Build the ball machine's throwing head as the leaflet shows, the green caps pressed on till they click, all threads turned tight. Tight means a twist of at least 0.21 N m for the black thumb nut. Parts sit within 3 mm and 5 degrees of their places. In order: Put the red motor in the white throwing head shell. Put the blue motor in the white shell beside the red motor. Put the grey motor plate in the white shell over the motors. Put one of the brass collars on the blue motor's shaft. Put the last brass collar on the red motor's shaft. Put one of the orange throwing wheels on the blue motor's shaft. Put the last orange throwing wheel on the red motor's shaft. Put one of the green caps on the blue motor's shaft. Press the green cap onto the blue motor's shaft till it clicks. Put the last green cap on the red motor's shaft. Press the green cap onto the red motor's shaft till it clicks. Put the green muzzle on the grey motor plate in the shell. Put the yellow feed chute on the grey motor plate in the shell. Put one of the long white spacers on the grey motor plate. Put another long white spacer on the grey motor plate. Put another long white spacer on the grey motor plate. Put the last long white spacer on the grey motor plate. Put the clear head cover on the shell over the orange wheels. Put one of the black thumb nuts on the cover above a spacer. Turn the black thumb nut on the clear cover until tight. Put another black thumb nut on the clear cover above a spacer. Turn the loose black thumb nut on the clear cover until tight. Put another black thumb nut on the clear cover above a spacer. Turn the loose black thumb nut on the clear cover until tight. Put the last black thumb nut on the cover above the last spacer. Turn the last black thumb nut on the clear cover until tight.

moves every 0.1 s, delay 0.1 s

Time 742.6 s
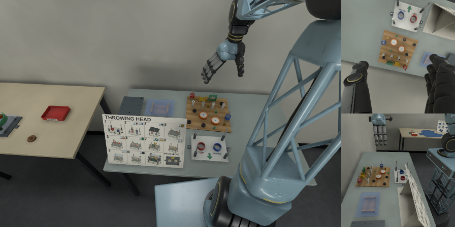C552 R571621413500600500401500489152t500408676i530590678m500590678r470590678e563502308

hold
B495500500
B483500500
B467500500
B454500501
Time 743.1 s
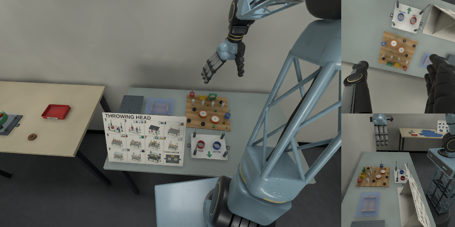C552 R572621412500600500401500489152t500408676i530590678m500590678r470590678e563502309

B448500501
B450500501
B459500500
B473500500
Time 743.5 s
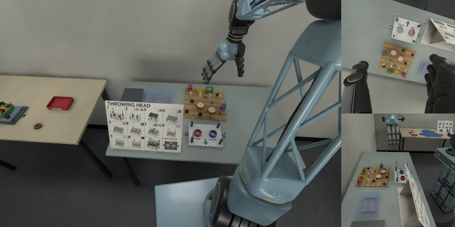C551 R572621413500600500401500489152t500408676i530590678m500590678r470590678e563502311

hold
hold
hold
hold
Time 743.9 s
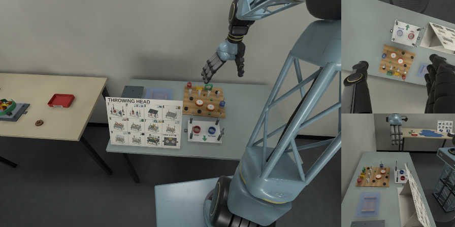C552 R572621412500600500401500489152t500408676i530590678m500590678r470590678e564502308

hold
hold
hold
Ri500504499r500504499
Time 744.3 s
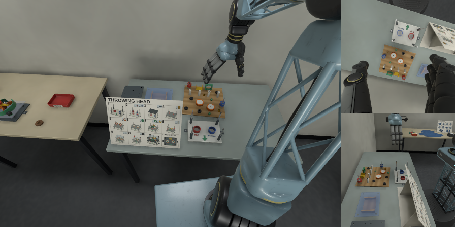C552 R572621413500600500401500489152t500408676i530590678m500590678r470590678e563502308

Ri500514494r500514494
Ri500522488r500522488
Ri500521488r500521488
Ri500516489r500516489
Ri500514489r500514489
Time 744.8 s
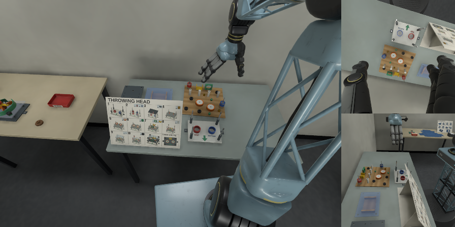C552 R572621413500600500401500489152t500407676i530613667m500590678r470613667e563502308

Ri500506495r500506495
hold
Rt500501500i500508493r500508493
R499502503500502500500t500504500m500496500
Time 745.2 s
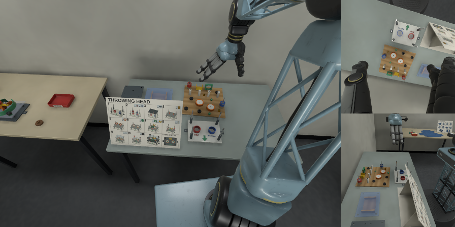C552 R572621413500600500401500489152t500407676i530618663m500590678r470618663e563502308

R497506507500504500500t500507500m500493500
R494511513500507500500t500510500m500490500
R492515518500510500500t500511500m500490500
R490520524500514500500t500510500m500489500
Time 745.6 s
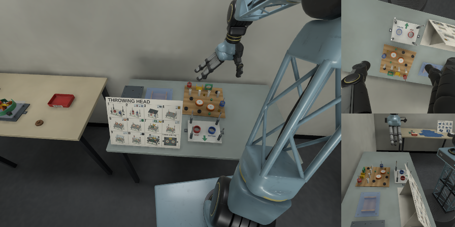C552 R570623416500600500400500495146t500414676i530622659m500583679r470622659e564504311

R488524529500517500500t500508499m500489499
R486527532500518500500t500506499m500490499
R486527533501518500500t500506499m500490499
R486527532501518500500t500506500m500496500
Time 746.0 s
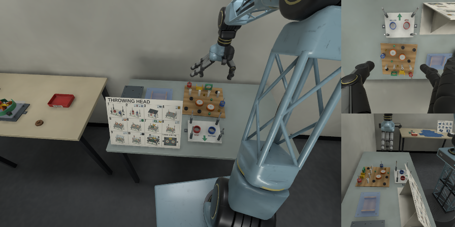C552 R566633427500600499402500518121t500425676i530622659m500569678r470622659e564510325

R486527532501518500500t500508500m500496500
R486527533501518500500t500498501i500502498m500495501r500502498
R486527533501518500500t500509502i500499500m500478500r500499500
R486527532501518500500t500499500i500502498m500499500r500502498
